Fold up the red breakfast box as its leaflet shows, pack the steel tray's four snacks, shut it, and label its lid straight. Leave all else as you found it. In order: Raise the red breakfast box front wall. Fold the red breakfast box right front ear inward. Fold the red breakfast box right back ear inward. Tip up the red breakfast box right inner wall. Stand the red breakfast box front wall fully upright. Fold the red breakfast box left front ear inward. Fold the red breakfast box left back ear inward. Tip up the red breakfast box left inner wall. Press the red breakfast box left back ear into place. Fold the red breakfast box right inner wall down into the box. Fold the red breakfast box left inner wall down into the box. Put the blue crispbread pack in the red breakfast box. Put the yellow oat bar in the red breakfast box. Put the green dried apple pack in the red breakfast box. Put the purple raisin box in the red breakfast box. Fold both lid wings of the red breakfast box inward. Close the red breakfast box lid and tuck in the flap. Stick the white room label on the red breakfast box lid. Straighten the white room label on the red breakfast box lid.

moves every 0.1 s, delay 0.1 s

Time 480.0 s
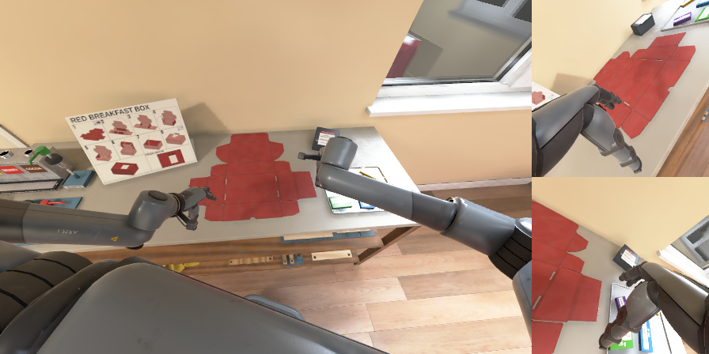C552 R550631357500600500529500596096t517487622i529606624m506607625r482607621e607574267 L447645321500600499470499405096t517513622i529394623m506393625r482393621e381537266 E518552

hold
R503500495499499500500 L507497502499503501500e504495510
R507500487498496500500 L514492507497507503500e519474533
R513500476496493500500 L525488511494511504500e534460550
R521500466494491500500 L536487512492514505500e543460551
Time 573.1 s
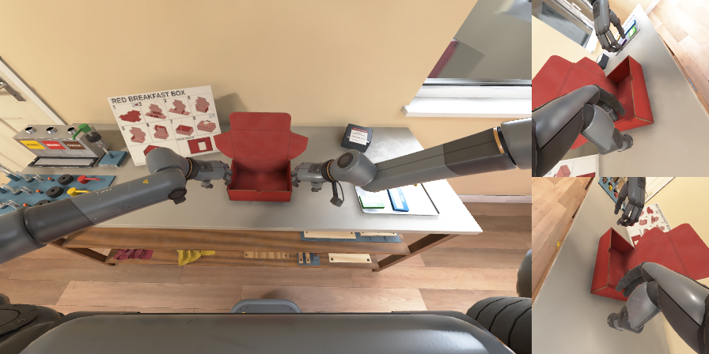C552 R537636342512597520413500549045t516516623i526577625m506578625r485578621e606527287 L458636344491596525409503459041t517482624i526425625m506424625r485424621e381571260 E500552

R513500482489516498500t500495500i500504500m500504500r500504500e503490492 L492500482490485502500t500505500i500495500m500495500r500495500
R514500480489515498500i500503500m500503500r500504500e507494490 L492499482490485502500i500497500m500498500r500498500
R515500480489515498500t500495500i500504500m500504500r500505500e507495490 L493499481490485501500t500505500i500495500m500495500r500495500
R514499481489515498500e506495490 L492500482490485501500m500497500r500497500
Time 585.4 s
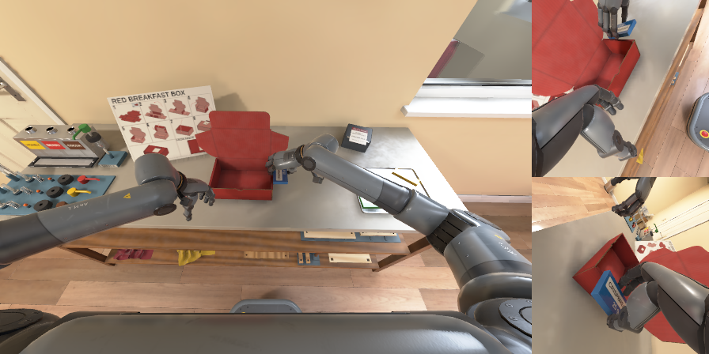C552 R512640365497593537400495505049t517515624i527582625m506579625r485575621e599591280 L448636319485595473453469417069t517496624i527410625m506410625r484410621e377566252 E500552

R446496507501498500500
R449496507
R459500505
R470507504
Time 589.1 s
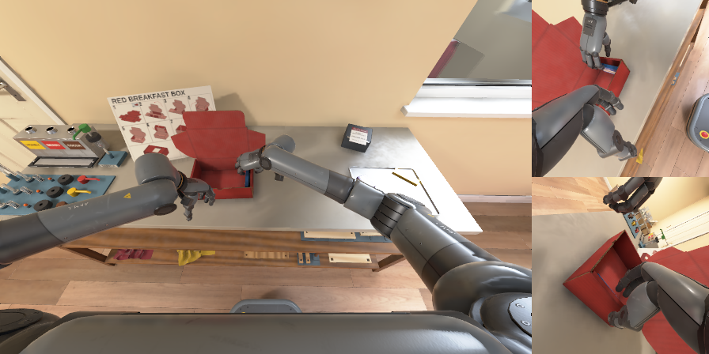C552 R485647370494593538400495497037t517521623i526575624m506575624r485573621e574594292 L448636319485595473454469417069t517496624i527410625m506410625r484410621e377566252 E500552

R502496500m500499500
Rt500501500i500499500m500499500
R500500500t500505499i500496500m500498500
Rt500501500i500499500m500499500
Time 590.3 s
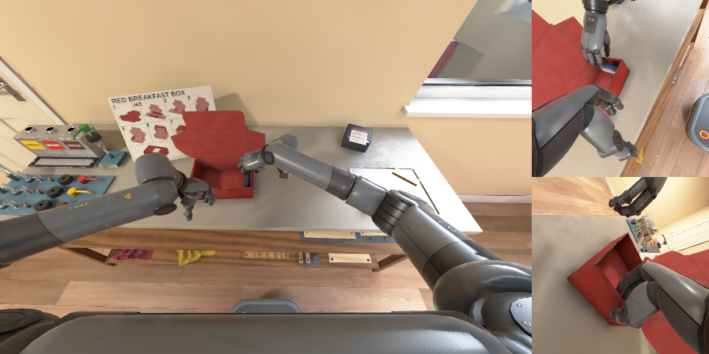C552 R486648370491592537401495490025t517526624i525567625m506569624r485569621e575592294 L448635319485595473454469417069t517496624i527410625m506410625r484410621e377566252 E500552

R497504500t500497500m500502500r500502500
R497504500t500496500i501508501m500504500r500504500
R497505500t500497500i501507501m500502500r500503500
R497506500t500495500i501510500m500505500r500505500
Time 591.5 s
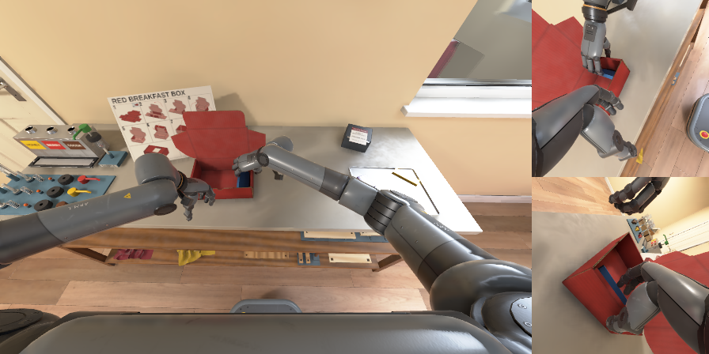C552 R482650371491592537401494490058t516511624i527588625m506583625r484583621e571593294 L448635319485595473454469417069t517496624i527410625m506410625r484410621e377566252 E500552

R498503501i500501500
R498501500i500501500
Ri500499500
hold
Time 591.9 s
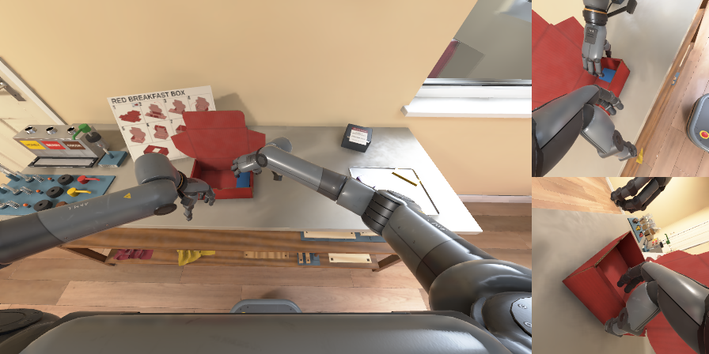C552 R482652371492593537401495490065t516507624i527589625m506587624r484587621e569593294 L448635319485595473454469417069t517496624i527410625m506410625r484410621e377566252 E500552

Ri500499500
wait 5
R506500499500501500500t500502500i500499500r500497500
R512500499500502500500t501506500i500496500m500498500r500495500
R514500500500502500500t500505500i499495500m500495500
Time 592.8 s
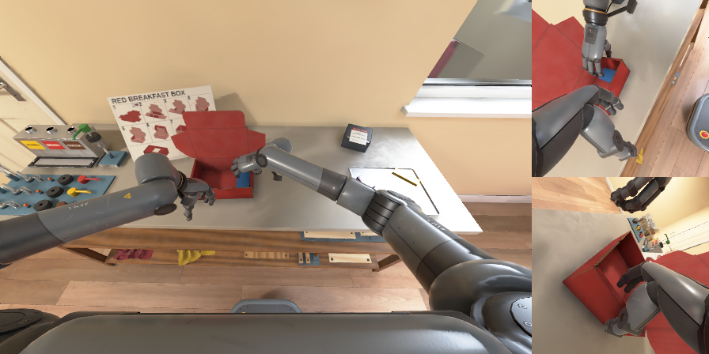C552 R482652371492593537401495491065t516506624i527588625m506588624r484587621e570593294 L448636319485595473454469417069t517496624i527410625m506410625r484410621e377566252 E500552

R515500500500503500500t500505500i499495500r500495500
R516500500t500504500i500495500m500495500r500496500
R518500500500502500500t500499500i500499500m500499500
R523500500500502500500t500503500i500498500m500499500
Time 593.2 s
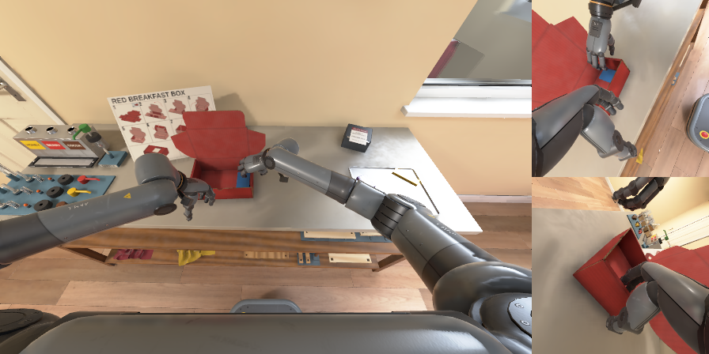C552 R489652371493592537400495494054t517512624i527582625m506583625r484581621e575594292 L448635319485595473454469417069t517496624i527410625m506410625r484410621e377566252 E500552

R529501499500502500500t500501500i500498500m500498500
R532500499t500503500m500499500
R532500499499501500500t500506500i500496500m500497500
R532500499499502500500t501510499i500494500m500497500r500498500
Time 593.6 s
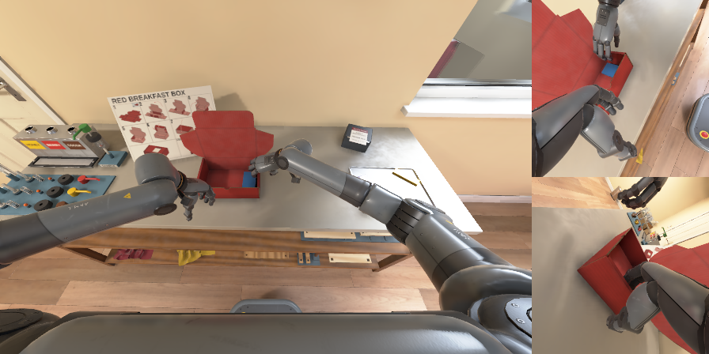C552 R500652371494592538400495497050t517514624i527580625m506581625r484580621e583594288 L448636319485595473454469417069t517496624i527410625m506410625r484410621e377566252 E500552

R532500499t500499500i500499500m500498500r500499500
R532500499500501500500i500501500
R532500499500501500500i500503500
R532500499500501500500
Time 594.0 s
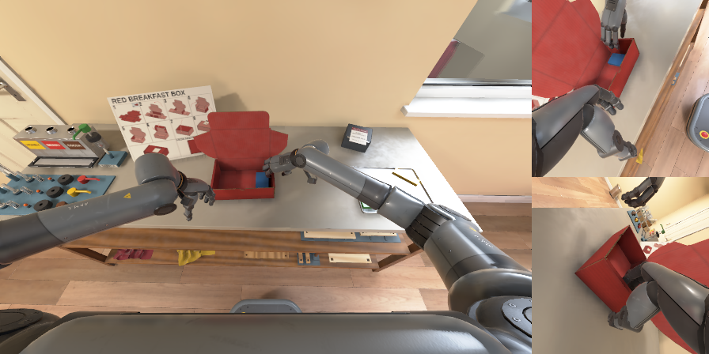C552 R512652370494593537400495499043t517519623i526577625m506579625r485579621e592593284 L448636319485595473454469417069t517496624i527410625m506410625r484410621e377566252 E500552

R531500499500502500500
R527500500
R521499500e512493495
R510492500
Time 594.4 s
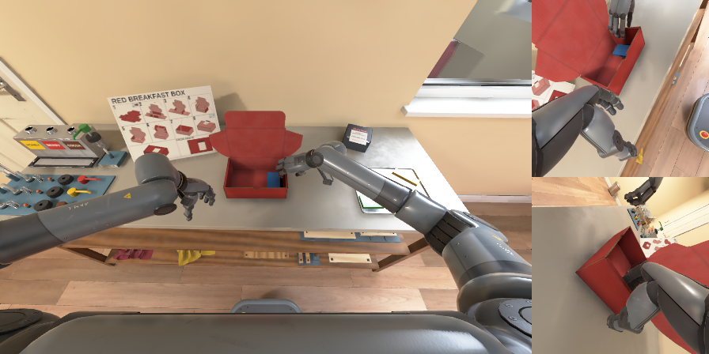C552 R526652370495592538400494501048t517515624i527579625m506579625r485579621e599591280 L448635319485595473454469417069t517496624i527410625m506410625r484410621e377566252 E500552

R498483500
R494472498
R497466497
R500469498
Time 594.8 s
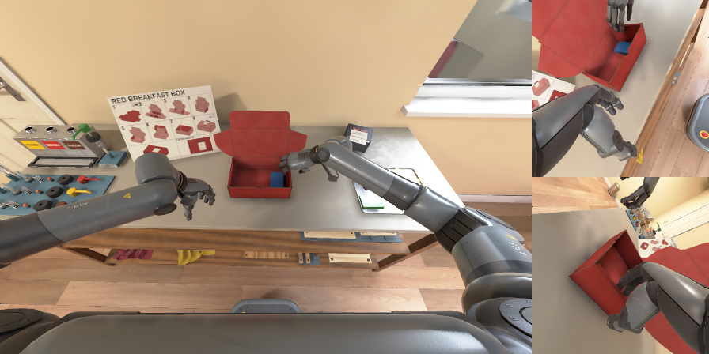C552 R528645370495593538400494501048t517515624i527579625m506579625r485579621e602588280 L448635319485595473454469417069t517496624i527410625m506410625r484410621e377566252 E500552

R500478499
R500488500
hold
hold
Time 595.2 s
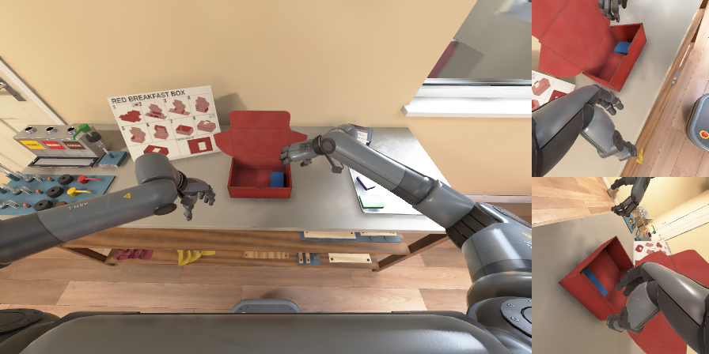C552 R528635369495593538400495501048t517515624i527579625m506579625r485579621e604584280 L448635319485595473454469417069t517496624i527410625m506410625r484410621e377566252 E500552

hold
R510501500500506500500
R522502500500512501500
R530503501499515502500
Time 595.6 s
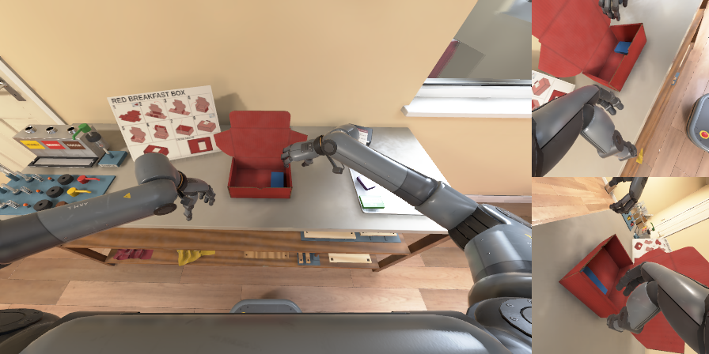C552 R531635369498593538400494507048t517515624i527579625m506579625r485579621e605584279 L448635319485595473454469417069t517496624i527410625m506410625r484410621e377566252 E500552

R533503501499517502500
R536503502500519501500
R535503501500519501500
R535503502499518502500
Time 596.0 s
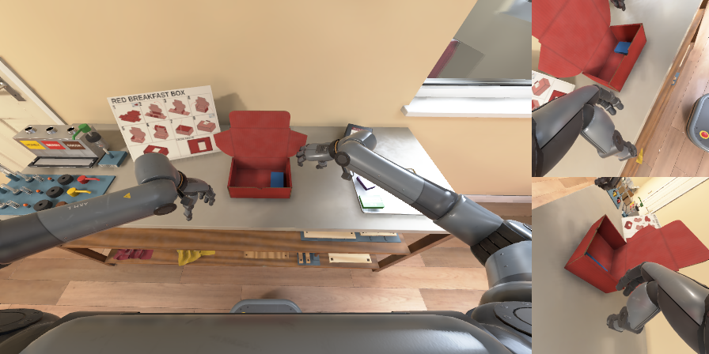C552 R544636370504593537405492529048t517515624i527579625m506579625r485579621e611584271 L448635319485595473454469417069t517496624i527410625m506410625r484410621e377566252 E500552

R535503502499518502500
R536503502500519501500
R535504502500519501500
R535504502499518501500
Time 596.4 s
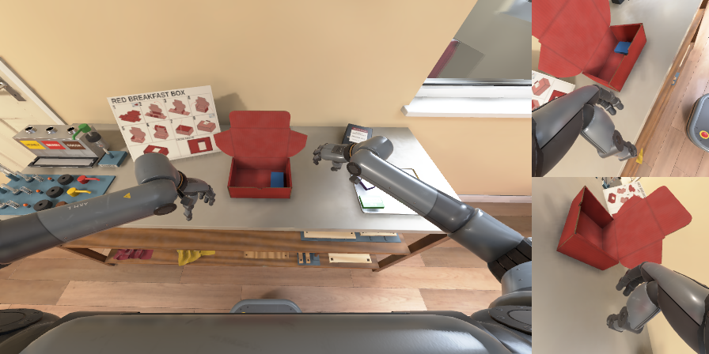C552 R562638371512594533419490558048t517515624i527579625m506579625r485579621e615585263 L448635319485595473454469417069t517496624i527410625m506410625r484410621e377566252 E500552

R535503502499518501500
R535503502500519501500
R535504502500519501500i500499500
R536504502499518501500
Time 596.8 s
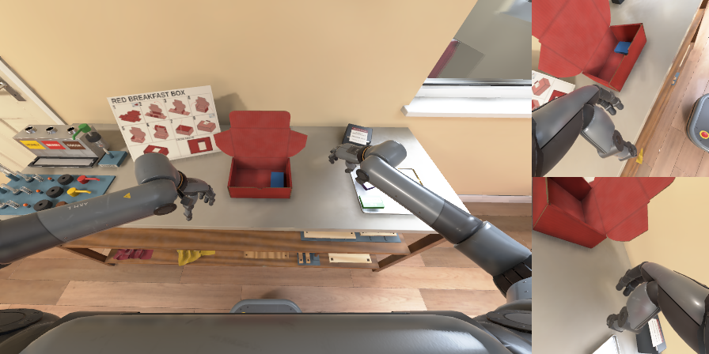C552 R577639371518594528438489578048t517515624i527579625m506579625r485579621e616588258 L448635319485595473454469417069t517496624i527410625m506410625r484410621e377566252 E500552

R536503502499518501500
R536503502500519501500
R535503502500519501500
R535503502500519501500
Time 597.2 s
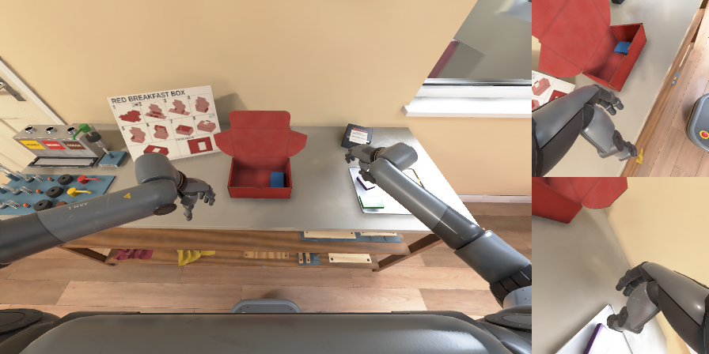C552 R593641372523595521463489592048t517514624i526579625m506579625r485579621e615591254 L448635319485595473454469417069t517496624i527410625m506410625r484410621e377566252 E500552

R535503502499518501500
R536503502499518501500
R536503503500519501500
R535503503500519501500
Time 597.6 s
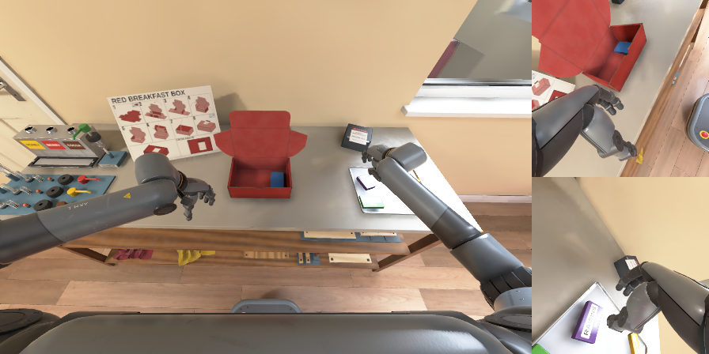C552 R609642373525596513490490599048t517514624i526579625m506579625r485579621e613594254 L448635319485595473454469417069t517496624i527410625m506410625r484410621e377566252 E500552

R536502503500518501500
R536503502499518501500
R536503502499519502500
R536503502500519501500
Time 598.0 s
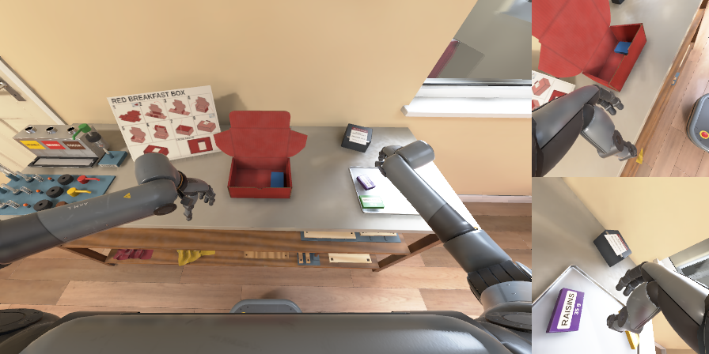C552 R623643374526597506514490599048t517514624i526579625m506579625r485579621e610596257 L448635319485595473454469417069t517496624i527410625m506410625r484410621e377566252 E500552

R537503502500519501500
R536503502499518501500
R536503502499518501500t500501500
R536503503500518501500
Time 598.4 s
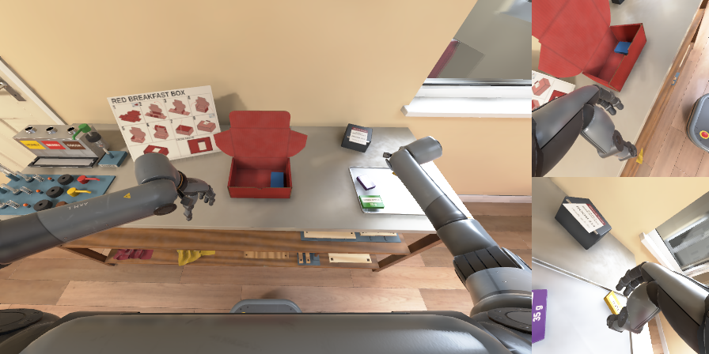C552 R640645375523597497544493589048t517514624i526579625m506579625r485579621e607596264 L448635319485595473454469417069t517496624i527410625m506410625r484410621e377566252 E500552

R535502503500518501500
R530502502499516501500
R524502501499512500500
R513501501500506500500
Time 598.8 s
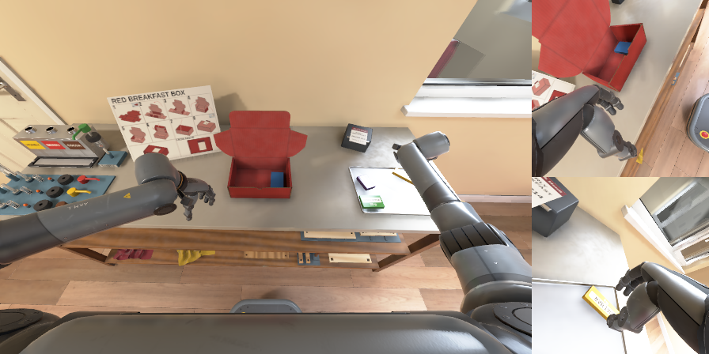C552 R654646375519598490565495575047t517515624i526579625m506579625r485579621e603592274 L448635319485595473454469417069t517496624i527410625m506410625r484410621e377566252 E500552

R504499500
hold
hold
R500508500500501499500
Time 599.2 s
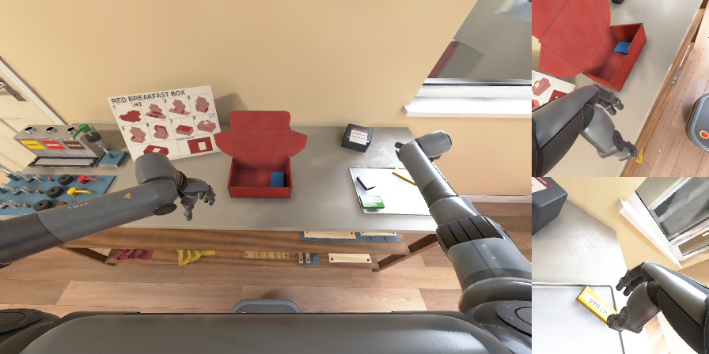C552 R656646376519598490568495573047t517515624i526579625m506579625r485579621e602591277 L448635319485595473454469417069t517496624i527410625m506410625r484410621e377566252 E500552

R501516500
R502522501500501500500
R502524501
R501522500
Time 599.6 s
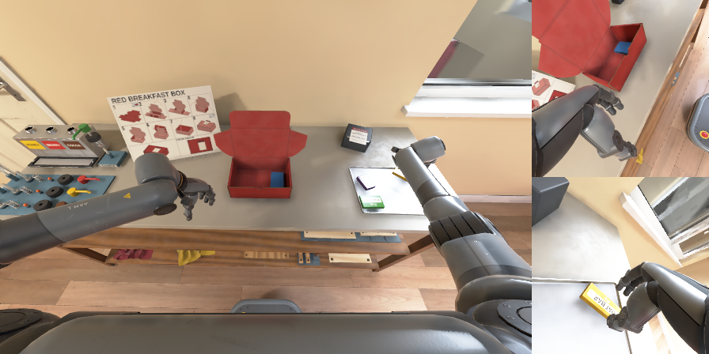C552 R657654376519598489569495572047t517515624i526579625m506579625r485579621e599591280 L448635319485595473454469417069t517496624i527410625m506410625r484410621e377566252 E500552

R500517500
R500513500
R500511500500501500500
R500507500
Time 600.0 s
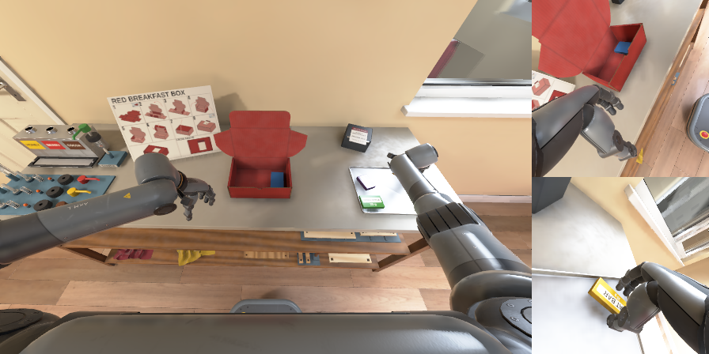C552 R657661376519598489569494572047t517515624i526579625m506579625r485579621e595590284 L448635319485595473454469417069t517496624i527410625m506410625r484410621e377566252 E500552

hold
hold
Rt501500500
Rt501502500i500497500m500497500r500497500
R500501499t501504500i500498500m500499500
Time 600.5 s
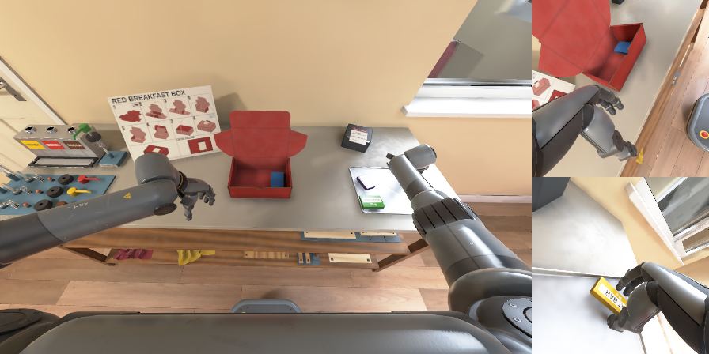C552 R657661376519598489569495572047t516515623i526579625m506579625r485579621e593589287 L448635319485595473454469417069t517496624i527410625m506410625r484410621e377566252 E500552

R500499499t501508500i500496500m500498500r500495500
Rt501511499i500495499m500498499
R501499500t501510498i500494499m500496499
Rt501508498i500494499m500495499
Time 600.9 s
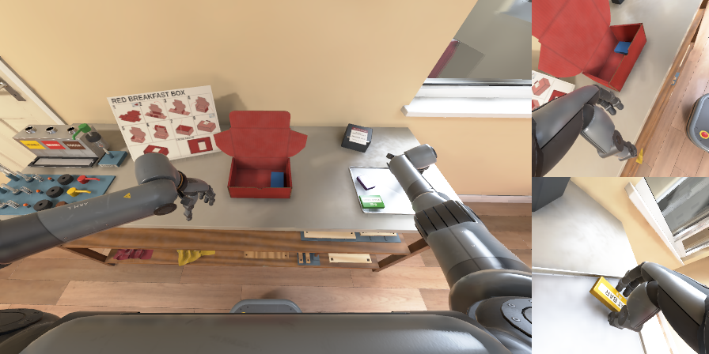C552 R657661376519598489569495572038t517521623i526575625m506577624r485575621e594590285 L448635319485595473454469417069t517496624i527410625m506410625r484410621e377566252 E500552

Rt500495501i500501501m500498501
Ri500502501m500501501r500498500
Rt500500501i500500501r500495500
Rt500508499i500496499m500499499r500498500
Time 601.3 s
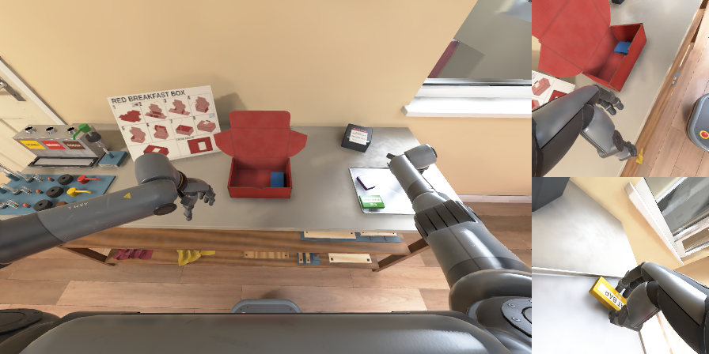C552 R657661376519598489569495572035t517522623i526574625m506574625r485574621e594590285 L448635319485595473454469417069t517496624i527410625m506410625r484410621e377566252 E500552

Rt501512498i499493499m500497499
Rt500499500i500499500m500495500r500499500
Rt500499500m500501500r500497500
Rt500503499i500497499m500501500
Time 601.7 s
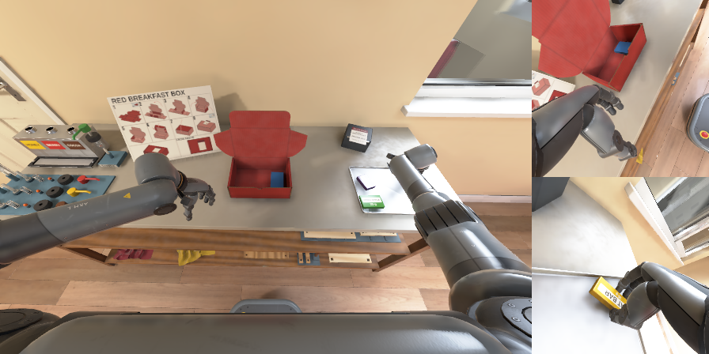C552 R657661376519598489569495572031t517525623i526572625m506573624r485571621e594590285 L448635319485595473454469417069t517496624i527410625m506410625r484410621e377566252 E500552

Rt500509499i500495499m500501500
Rt501511498i500495499m500498500
R500497500i500495499
R500493500i499493499m500497499r500497499
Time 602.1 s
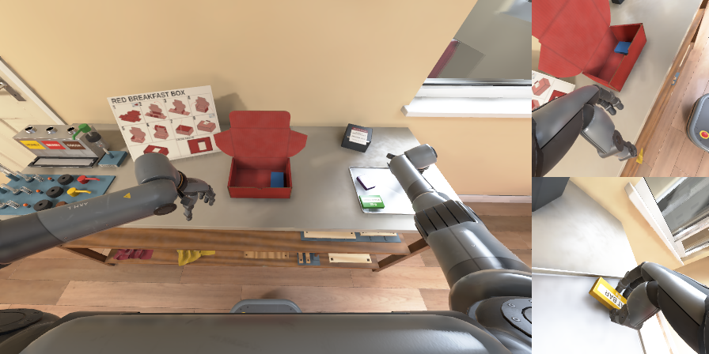C552 R657661376519598489569495572031t516526623i526572625m506574624r486568621e594590285 L448635319485595473454469417069t517496624i527410625m506410625r484410621e377566252 E500552

R500485500r500498499
R500478499m500497499
R500476500
R500480499
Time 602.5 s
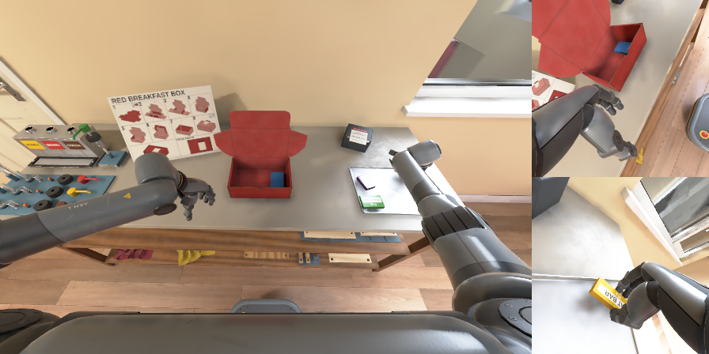C552 R657655376519598489569494572029t517526623i526571625m506573624r486566620e597591281 L448635319485595473454469417069t517496624i527410625m506410625r484410621e377566252 E500552

R499489500e508497494
Re504497497
hold
hold
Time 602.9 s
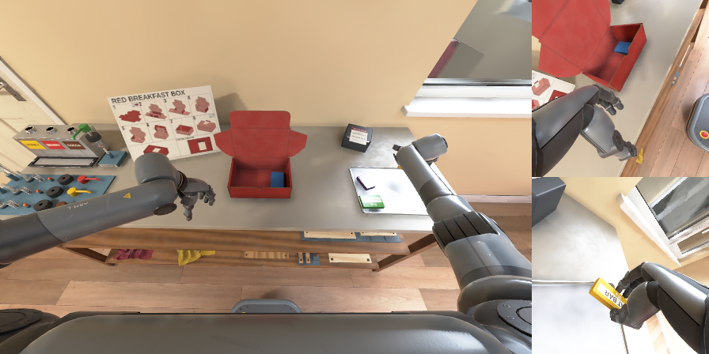C552 R657650376519598489569494572029t517526623i526571625m506573624r486566620e600590279 L448635319485595473454469417069t517496624i527410625m506410625r484410621e377566252 E500552

R489498499500496500500
R477496498500491500500
R466494496500487500500
R457493496500483500500
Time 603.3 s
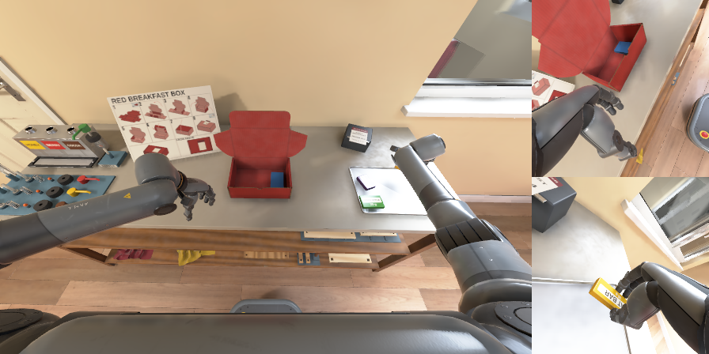C552 R652649375520598490565494576029t517526623i526571625m506573624r486566620e602593275 L448635319485595473454469417069t517496624i527410625m506410625r484410621e377566252 E500552

R453493496500482501500
R452494496500482501500
R452494496500482500500
R452494496499481500500
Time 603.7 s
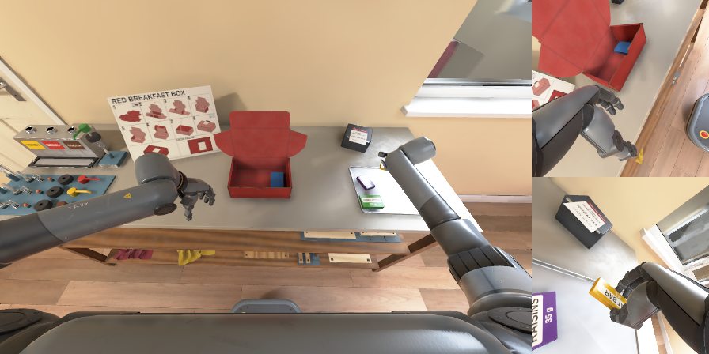C552 R633646374521598496543494590029t517526623i526571625m506573624r486566620e606598263 L448635319485595473454469417069t517496624i527410625m506410625r484410621e377566252 E500552

R452493496499481501500e506500488
R452493496500482501500e506499490
R452493497500482501500
R453494496500481501500
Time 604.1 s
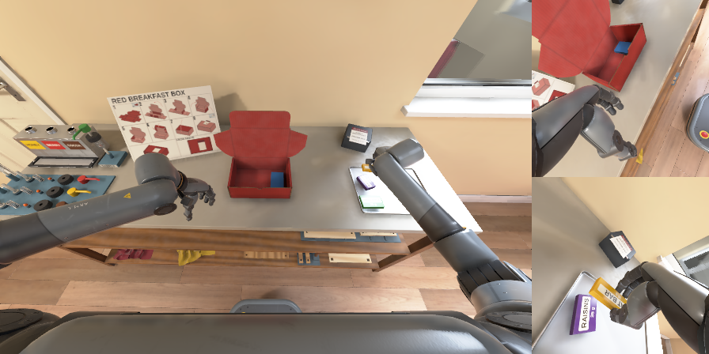C552 R612643372522598502517494598029t517526623i526571625m506573624r486566620e608598257 L448635319485595473454469417069t517496624i527410625m506410625r484410621e377566252 E500552

R453492497500481500500
R453493496499482500500
R452493496499482501500
R453493496500482501500
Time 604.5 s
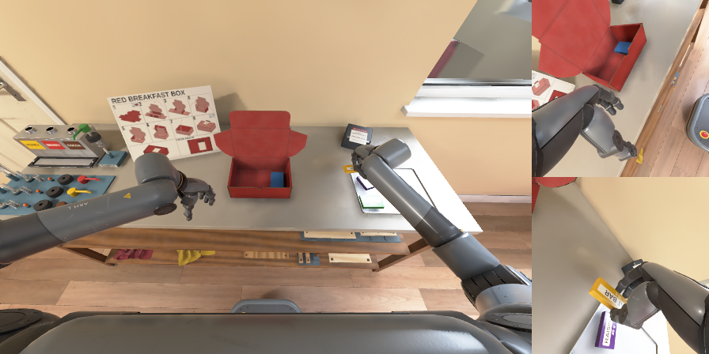C552 R594641371521598507492494600029t517526623i526571625m506573624r486566620e608598256 L448635319485595473454469417069t517496624i527410625m506410625r484410621e377566252 E500552

R453492497500482501500
R453493496500482500500
R453493496500482500500
R452493497500481501500
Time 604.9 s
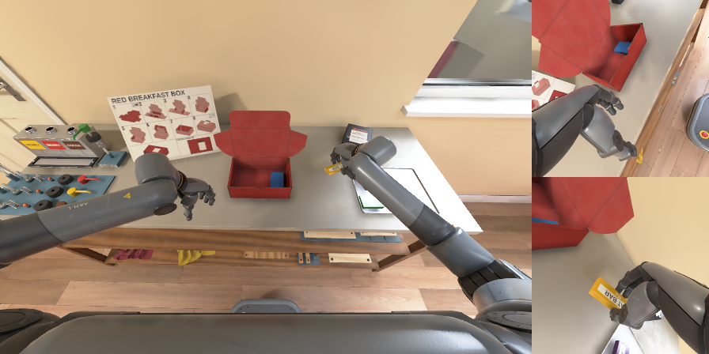C552 R571637369518598513463495593029t517526623i526571625m506573624r486566620e608598258 L448635319485595473454469417069t517496624i527410625m506410625r484410621e377566252 E500552

R453493497500481501500
R454494497500482501500
R454496498500482500500
R453497500500482500500
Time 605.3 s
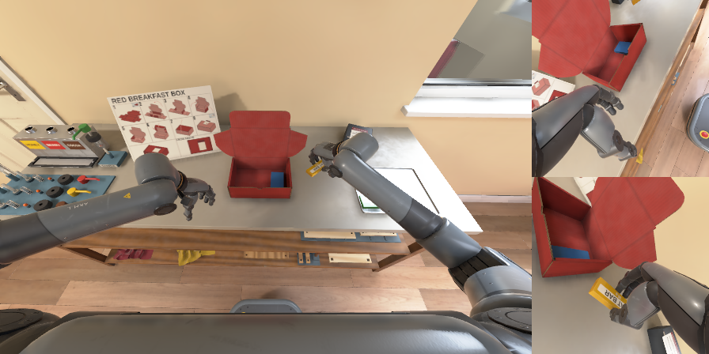C552 R551635368513598517439494579029t517526623i526571625m506573624r486566620e605597264 L448635319485595473454469417069t517496624i527410625m506410625r484410621e377566252 E500552

R453498501500482501500
R453499502500482501500
R454500502500482500500
R454500502500482500500
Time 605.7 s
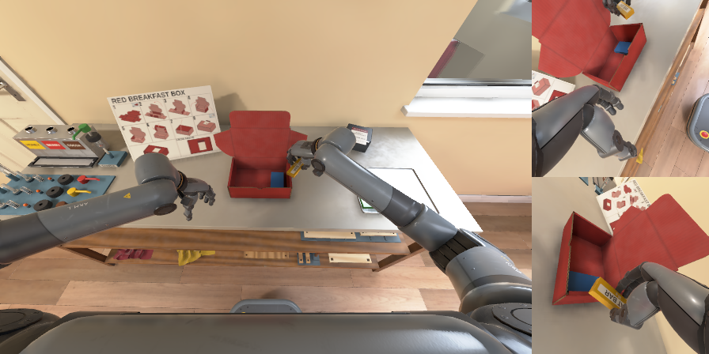C552 R530634368508598520420494559029t517526623i526571625m506573624r486566620e599597274 L448635319485595473454469417069t517496624i527410625m506410625r484410621e377566252 E500552

R453500503500482501500
R453501503500482501500
R453501503500482500500
R454500503500482500500
